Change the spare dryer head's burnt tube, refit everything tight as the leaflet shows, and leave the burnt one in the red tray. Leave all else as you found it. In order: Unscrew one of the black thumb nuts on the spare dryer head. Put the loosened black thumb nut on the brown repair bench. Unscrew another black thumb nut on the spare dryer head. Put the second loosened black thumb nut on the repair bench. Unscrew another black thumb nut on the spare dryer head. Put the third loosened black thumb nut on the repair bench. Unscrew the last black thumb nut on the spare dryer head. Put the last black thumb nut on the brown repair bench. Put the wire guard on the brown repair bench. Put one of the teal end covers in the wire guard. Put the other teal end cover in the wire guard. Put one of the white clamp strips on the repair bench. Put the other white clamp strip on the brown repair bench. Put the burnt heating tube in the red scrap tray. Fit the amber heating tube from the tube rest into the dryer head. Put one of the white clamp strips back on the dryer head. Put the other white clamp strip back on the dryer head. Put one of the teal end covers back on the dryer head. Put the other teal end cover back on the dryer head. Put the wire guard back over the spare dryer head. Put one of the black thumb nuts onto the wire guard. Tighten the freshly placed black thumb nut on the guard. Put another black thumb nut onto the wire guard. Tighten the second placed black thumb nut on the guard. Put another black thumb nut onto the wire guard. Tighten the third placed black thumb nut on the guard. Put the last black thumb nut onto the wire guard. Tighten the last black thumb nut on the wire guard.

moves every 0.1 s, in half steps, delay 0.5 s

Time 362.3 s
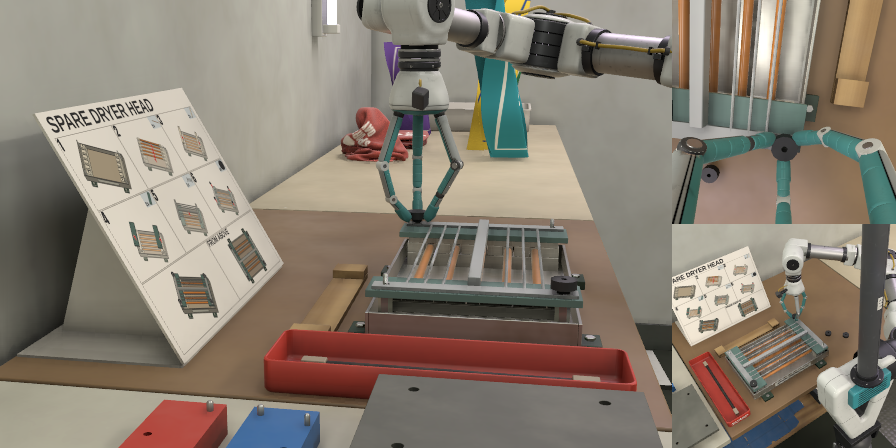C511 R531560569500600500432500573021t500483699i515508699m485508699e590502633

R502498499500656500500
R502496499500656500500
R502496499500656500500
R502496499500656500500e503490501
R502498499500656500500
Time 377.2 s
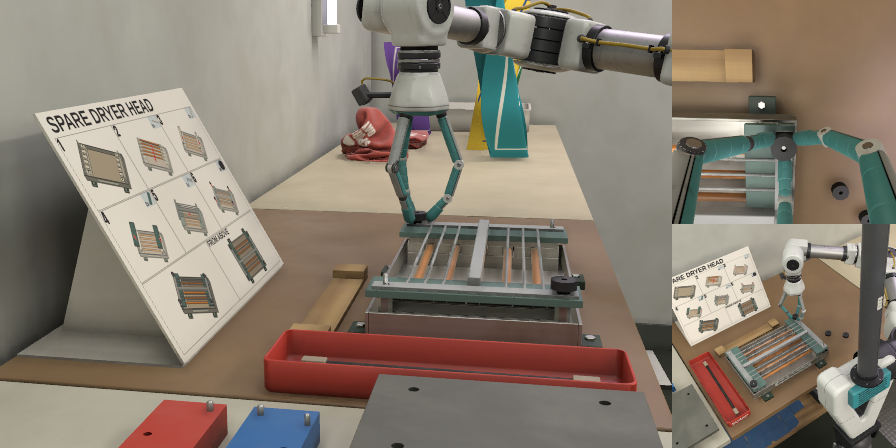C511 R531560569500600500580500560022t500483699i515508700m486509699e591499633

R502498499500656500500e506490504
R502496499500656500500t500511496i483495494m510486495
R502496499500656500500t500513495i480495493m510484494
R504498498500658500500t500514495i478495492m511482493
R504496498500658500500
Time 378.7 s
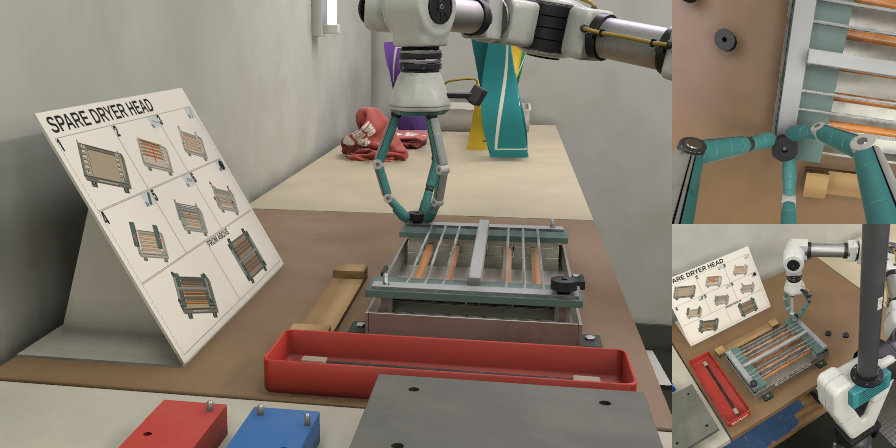C511 R531561569500600500444500417020t500484698i516500699m489513699e592494633

Rt500499500i501503500m497500500
Rt500498500i501503500m497500500
Rt500498500i501503500m497501500
Rt500496500i503503500m497502500
hold
Rt500499500i502503500m498500500
Ri500506500m497498500
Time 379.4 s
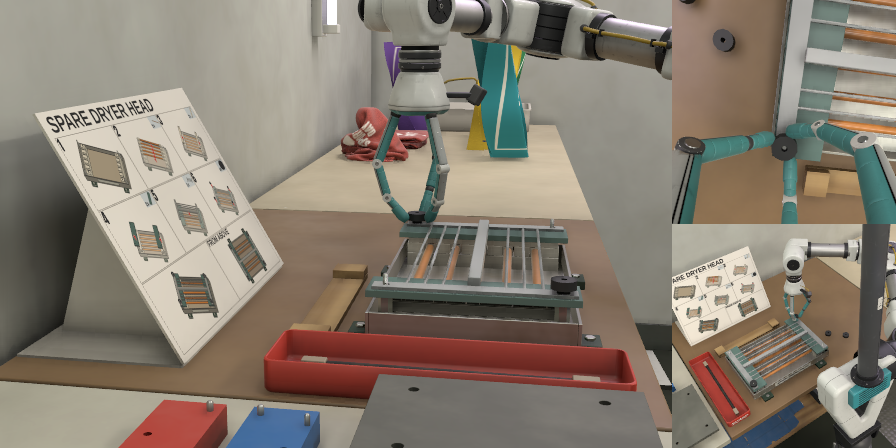C511 R531560569500600500443500418025t500481699i519499699m487514699e592493633

Rt500499500i499507500m497497500
Ri499506500m497497500
R504486498500492500500
R504466498500476500500
R514448506500448500500i500501500
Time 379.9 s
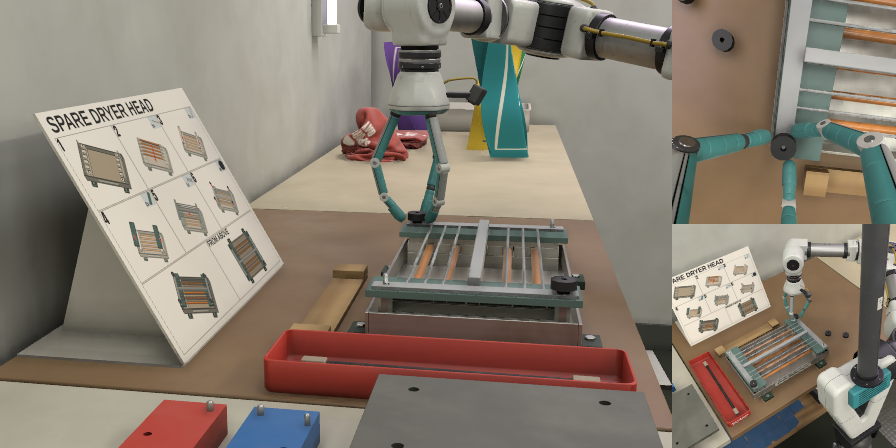C511 R531560569500600500443500418032t500478699i522504699m484516699e592493633

R533442517500412500500
R558454531500386500500
R577480541500370500500
R590506548502364499500
R591524550502362499500
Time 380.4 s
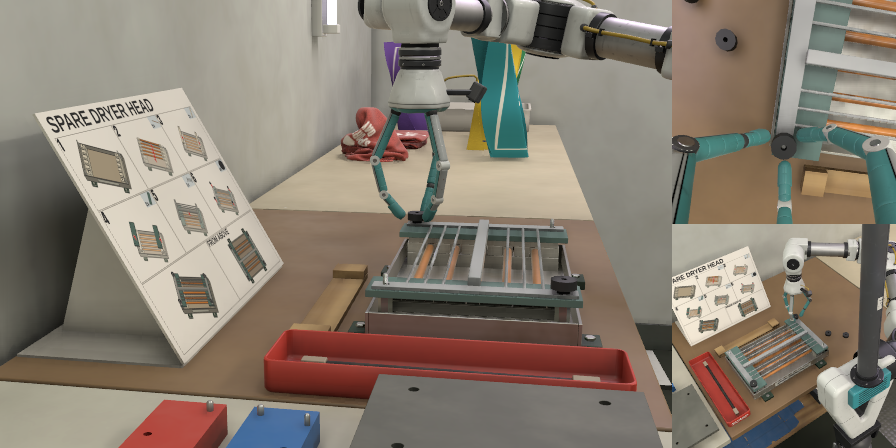C511 R531558569500600500450500414034t500477699i521511699m480512699e593492633

R591534550502362499500e586532553
R590538548500362500500
R590540548500360500500
R590540548500360500500
R589542547502360499500
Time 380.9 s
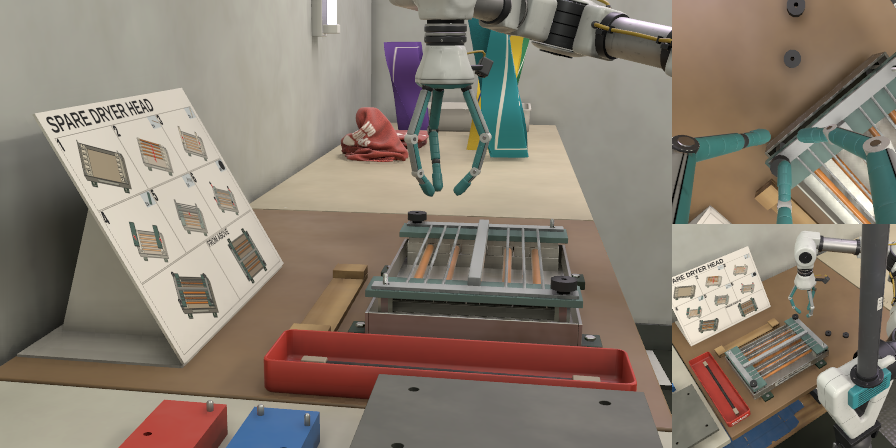C511 R544552577500600500531500405034t500477699i521511699m480512699e605495643

R589540547502362499500e609530534
R585538544502372499500e611524528
R576534539502390499500e606518522
R559524528499418498500
R535514516
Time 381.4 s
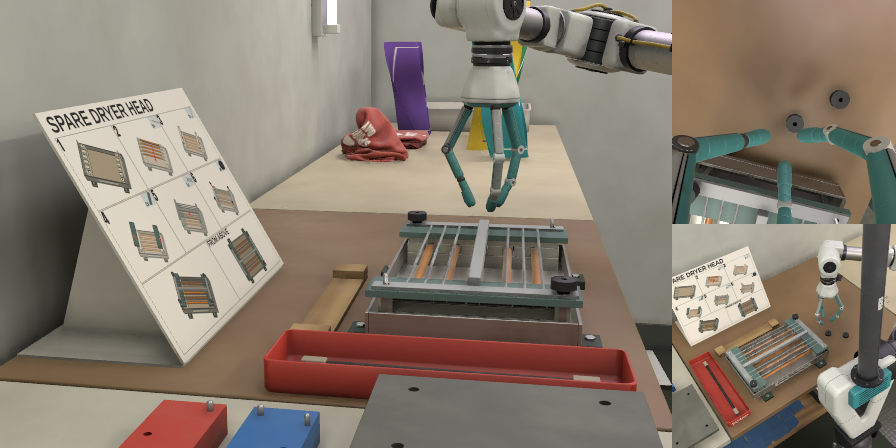C511 R562561588499600499597500474034t500477699i521511699m480512699e625503653

hold
R504500500502494499500
R501498497
hold
R501500497
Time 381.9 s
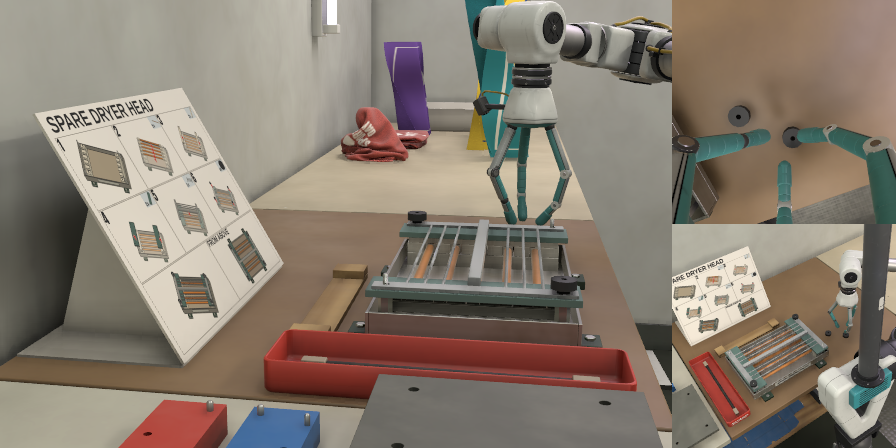C511 R578568597500600500586500551034t500477699i521511699m480512699e643506657

R501514497
R501530497
R501538497
R502538499
R504534498
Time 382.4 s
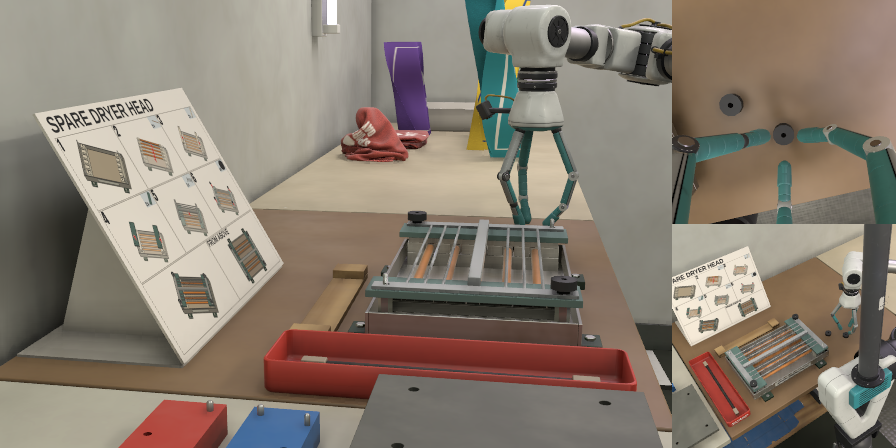C511 R579569597500600500583500556034t500477699i521511699m480512699e643506657

R503528496
R501518497
R501510497
hold
hold
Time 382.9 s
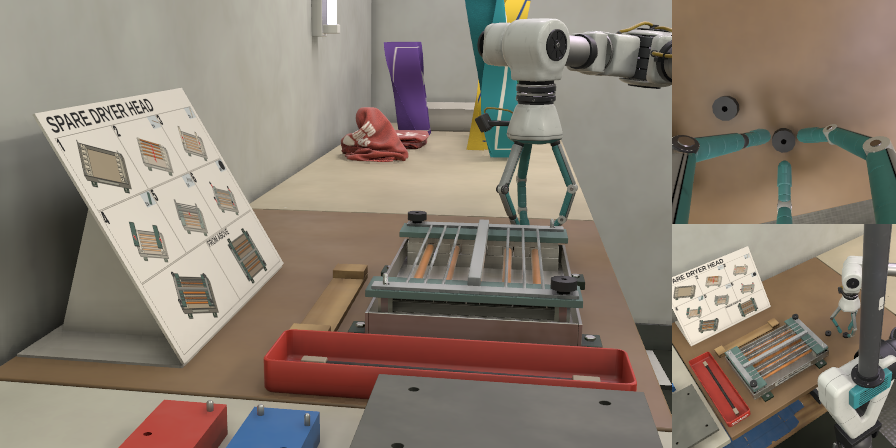C511 R579576597501600500583499556034t500477699i521511699m480512699e643508657

hold
Rt500502500i499500500m502498500
Rt500504500i497499500m503497500
Rm503497500
Rt500504500i497498500m504498500
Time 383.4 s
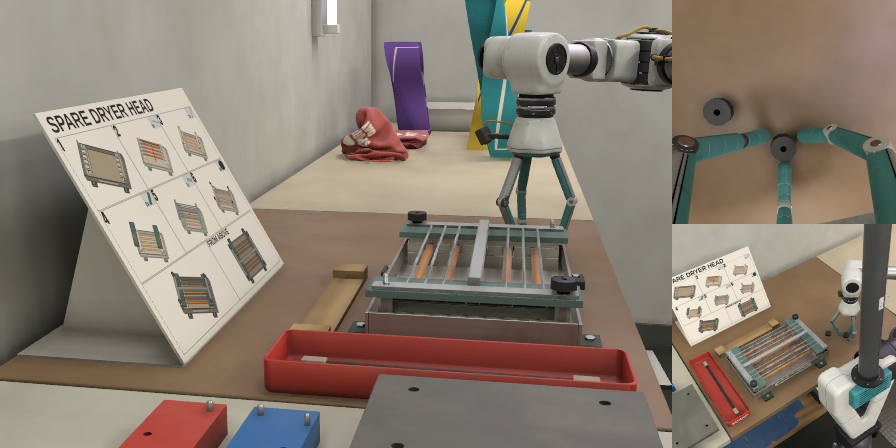C511 R579579597500600500583500556034t500477699i521511699m480512699e644509657

Rt500504500i497498500m504498500
Rm504498500
Rt500499500i500500501m501499500
Rt500505498i494496498m507496497
Rt500510496i487493495m514492494
Rt500514495i483490493m517490493
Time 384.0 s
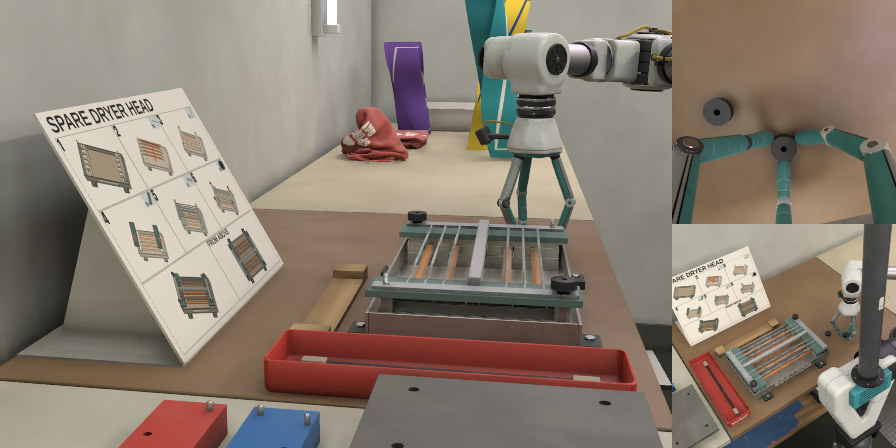C511 R579579597500600500583500556025t500481699i517510699m484509699e644509657

Rt500513496i484491494m515490494
hold
Rm515489494
R501496497
R501492497500498500500
R501474497500490500500
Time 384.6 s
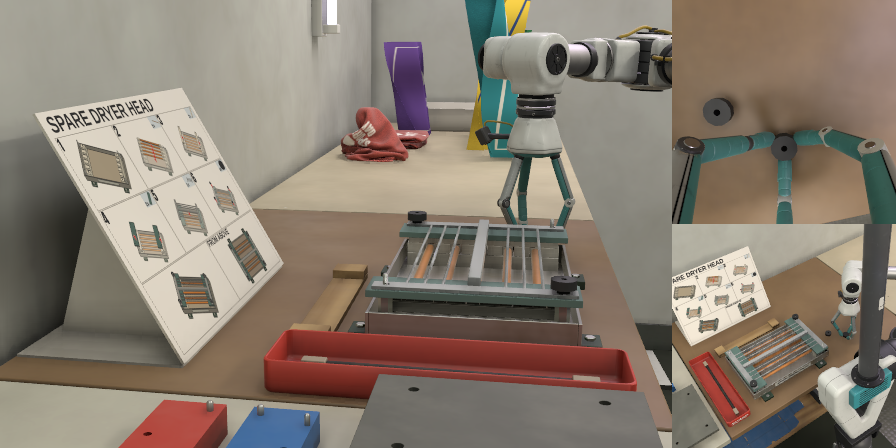C511 R579579597500600500583500556021t500483698i516509699m487509699e644509657

R501450497500478500500
R497414490500454500500
R489386479500430500500
R474376453500412500500e436460490
R455386424500402500500e396456477
R438416397500400500500e365456461
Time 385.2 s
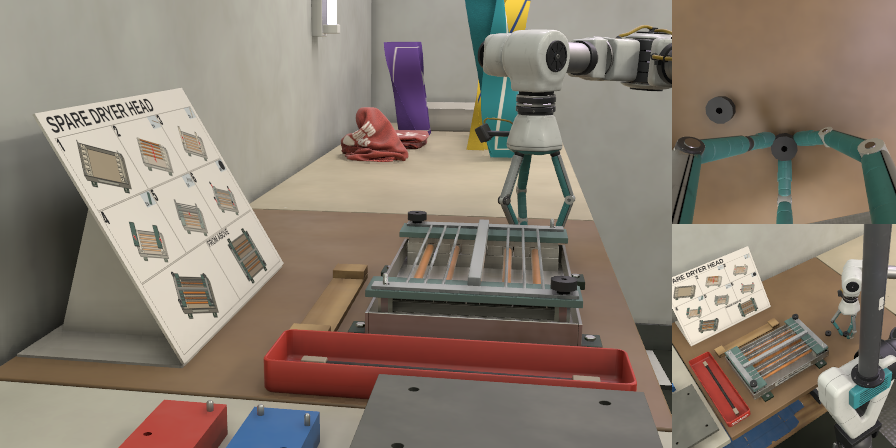C511 R579576597500600500580500560021t500483698i515509699m486509699e643508657

R425448376500398500500
R420474366500398500500
R416490363500398500500t500512497i485490494m514488494
R415498361500398500500e360490415
R415502361498398501500
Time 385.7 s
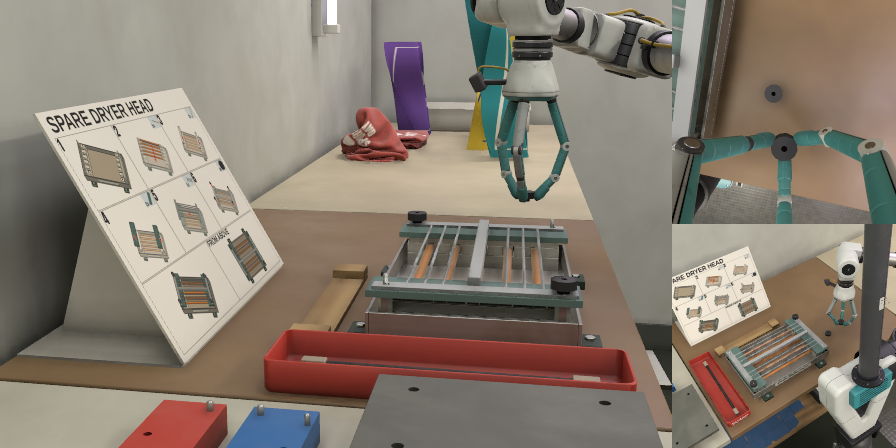C511 R572554587500600500533500594021t500483698i515509699m486509699e627501653

R417502360498398501500
R417502360499398503500
R417500360499398503500
R417500360499396503500
R417500360498396501500t500513496i487490495m515490494
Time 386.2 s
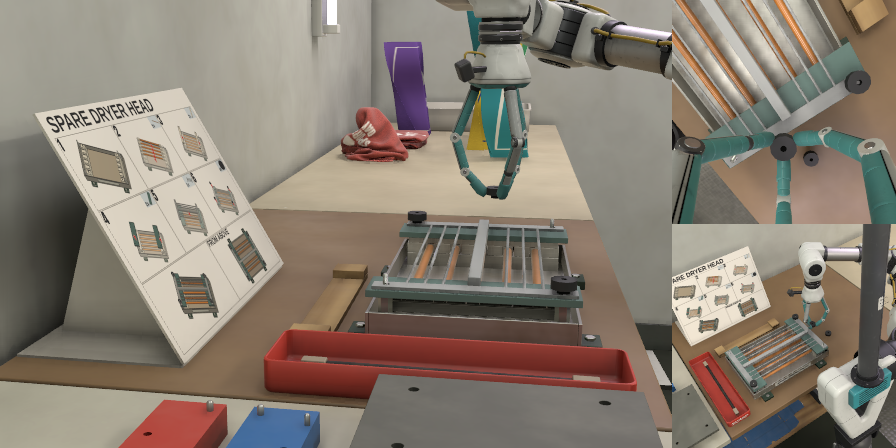C511 R555551559501600500460500592021t500482699i515509698m486508699e594496635

R415502361498398501500
R415502361499398503500
R416502363499398503500
R418500362499398503500
R421500368499402503500
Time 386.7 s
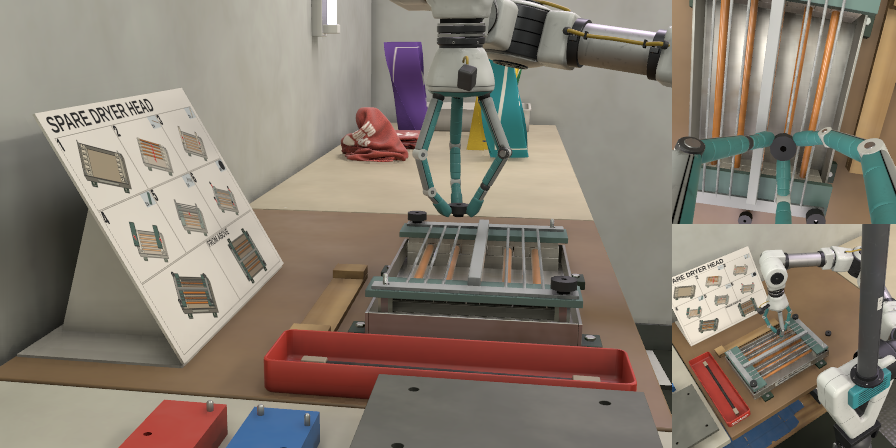C511 R537552530501600500409501541021t500482699i515509698m486508699e572497609

R432500384499416503500
R445500409499436503500
R466500443499460503500
hold
hold
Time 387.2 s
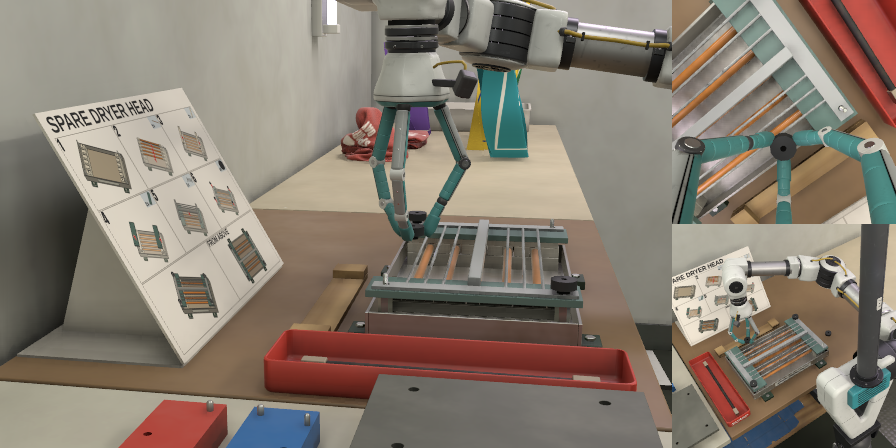C511 R520552502501600500405501470021t500482699i515508698m486508699e560496578

Ri486490495m514489495
R502496499499500503500
hold
hold
R502498499
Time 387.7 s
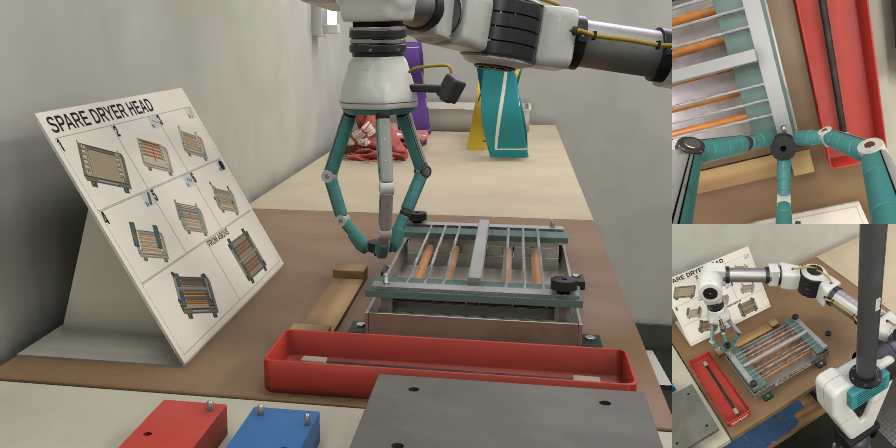C511 R512553490501600500418501443021t500482699i515508698m486508699e559496564

R505506497
R512518494
R515524490
R512522492
R506516495
R504512498
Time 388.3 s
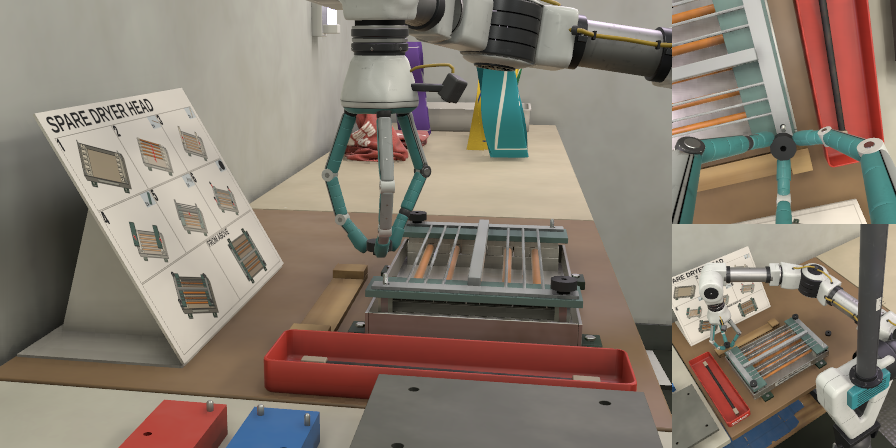C511 R512553490500600500418500443021t500482699i515508699m486508699e559496565

R502510499
R502508499i487489494m513488494
R502510499500496500500
R503512496500492500500
R503510496500490500500
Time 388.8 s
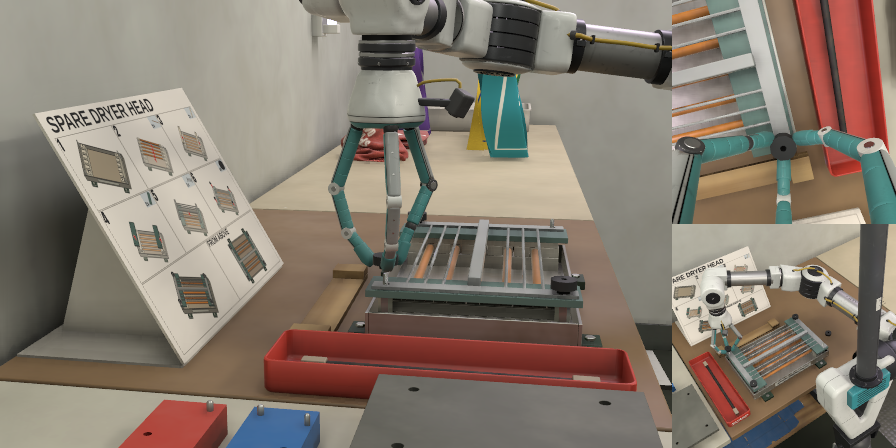C511 R514557489500600500418500443021t500482699i515508699m486508699e559498565

hold
hold
R504500498
hold
hold
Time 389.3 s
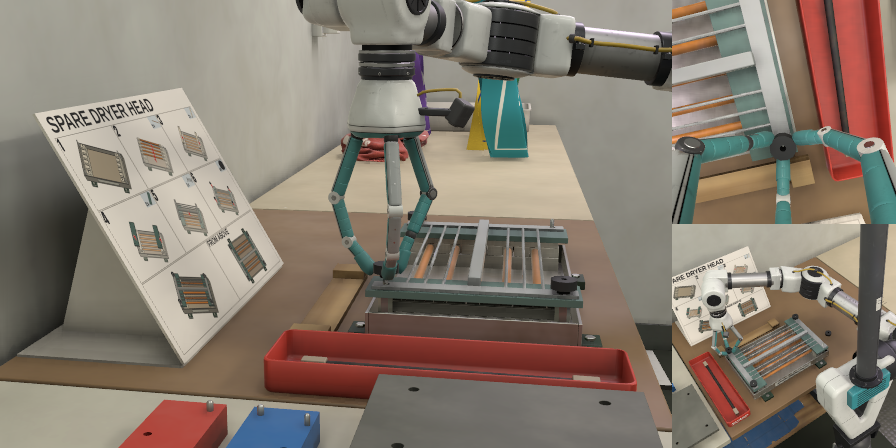C511 R514559489500600500419500441021t500482699i515508698m486507699e559499565

R502500499500512500500
R502500499500526500500
R504500498500552500500
R504500498500578500500
R503500496500608500500
R503500496500632500500
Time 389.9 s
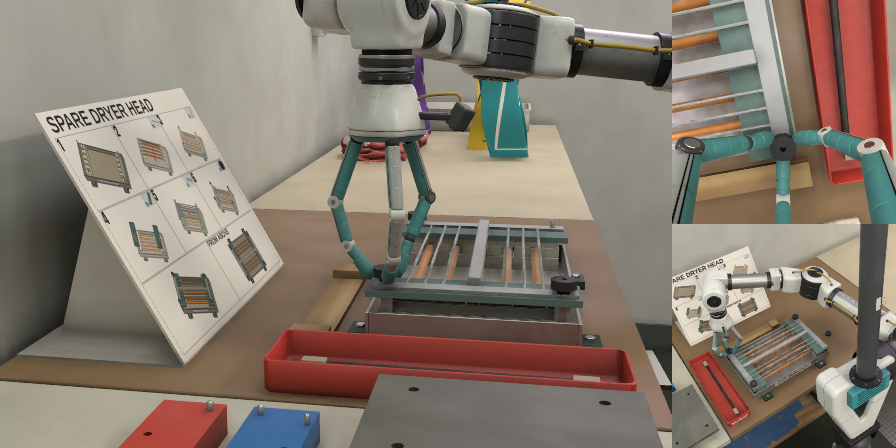C511 R514560489500600500420500440021t500482699i515508698m486507699e559499566

R503498496498646501500
R503498496498654501500
R503498496498656501500
R503498496500656500500
R502498495500656500500
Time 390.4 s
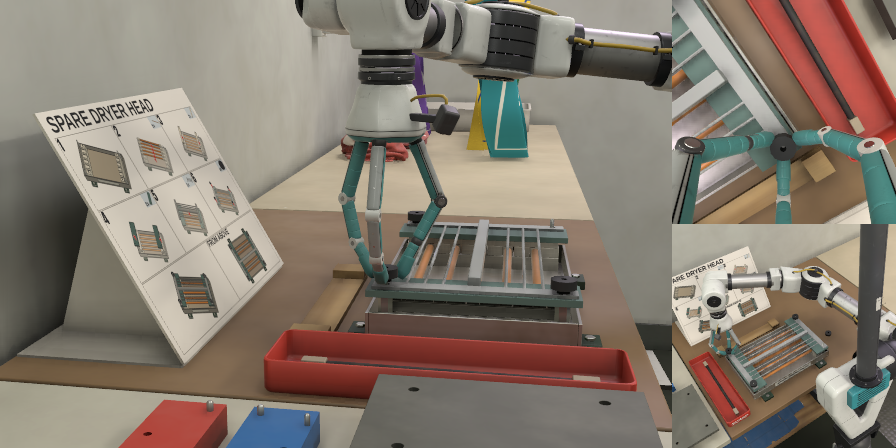C511 R514560489500600500400500495021t500482699i515508698m486508699e559499565

R502498495500656500500
R500498496498656501500
R500498496498656501500
R500498496498656501500
R500498496500658500500
